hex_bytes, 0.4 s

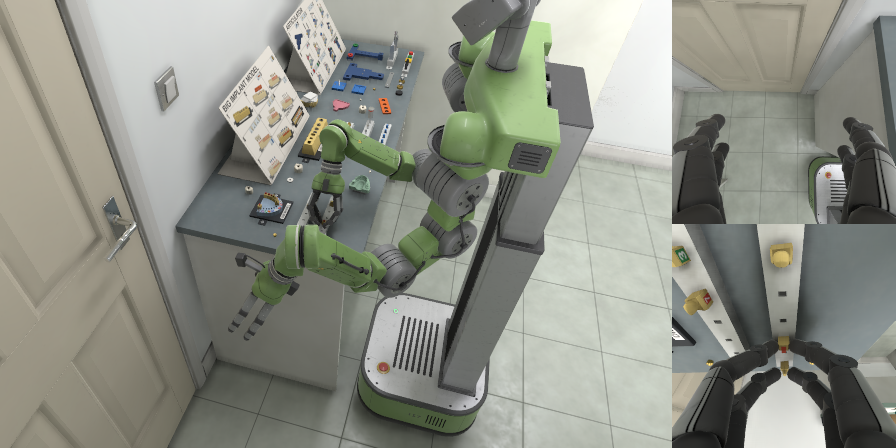R -3 1044 1032, -13 87 -48, 97 0 -25, 10, tips 18 -13 147, 18 13 147, -18 11 147, -18 -11 147. L -149 905 638, -44 89 12, 26 0 97, 126, tips 18 74 147, 18 -74 147, -18 -74 147, -18 74 147. Base. Camera 1085, 2 71 70, 100 -3 0

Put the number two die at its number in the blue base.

800800800800800800FFF8008637CA80077C7BC80076B7B48008957B4800800800800800800000800800800800800800800800800800800800800800800
